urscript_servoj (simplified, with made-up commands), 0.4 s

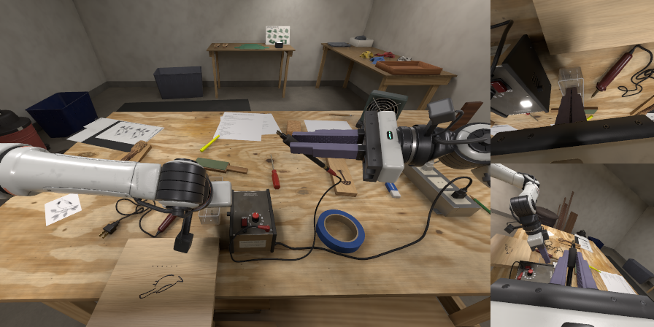R joints 45 63 -38 113 -55 41 -65, 496 -107 248, 35 92 -19, 91 -28 29, 18. L joints 92 31 -101 119 -128 82 -84, 503 94 53, 56 2 -83, -4 100 -1, 1. Torso joints 389. Base. Head 0 39. Camera 156 0 469, 78 0 -63, 0 -100 0
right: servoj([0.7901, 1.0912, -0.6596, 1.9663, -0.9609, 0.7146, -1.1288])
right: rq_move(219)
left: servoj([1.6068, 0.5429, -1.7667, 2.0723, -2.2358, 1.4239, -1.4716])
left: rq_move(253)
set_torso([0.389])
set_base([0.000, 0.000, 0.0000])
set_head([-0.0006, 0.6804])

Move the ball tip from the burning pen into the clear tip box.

right: servoj([0.7896, 1.0903, -0.6594, 1.9652, -0.9602, 0.7150, -1.1305])
right: rq_move(255)
left: servoj([1.5572, 0.5257, -1.8069, 2.0480, -2.3030, 1.4066, -1.4424])
left: rq_move(255)
set_base([0.000, 0.000, -0.0003])
set_head([-0.0003, 0.6793])
